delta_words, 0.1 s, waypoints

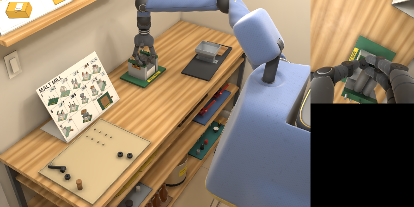R -55 1150 1823, 0 100 -1, -98 0 19, 13, tips 0 -18 175, 15 17 178, -15 17 177. Base. Camera 1297, 0 63 78, 100 -1 0

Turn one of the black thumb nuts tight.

R left 1 up 1 near 2 cw 33 close 12t500511495i500489496m500492497 B500501500
